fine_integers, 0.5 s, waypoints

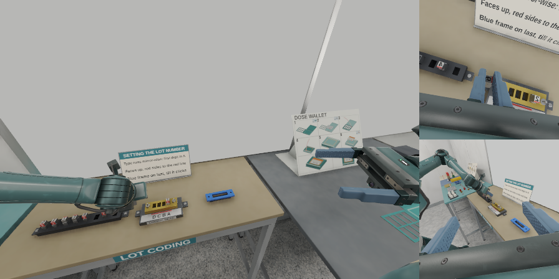R 301 -329 307, 43 89 -14, 90 -43 3, 110. L 523 162 97, 63 12 -76, 13 -99 -5, 13. Base. Camera 118 -20 522, 85 -19 -49, -22 -98 0
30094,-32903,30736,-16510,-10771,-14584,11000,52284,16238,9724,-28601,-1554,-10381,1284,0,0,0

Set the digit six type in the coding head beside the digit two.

30097,-32911,30721,-16515,-10772,-14583,11000,51939,12308,9619,-29578,10500,-7979,0,0,-1,0
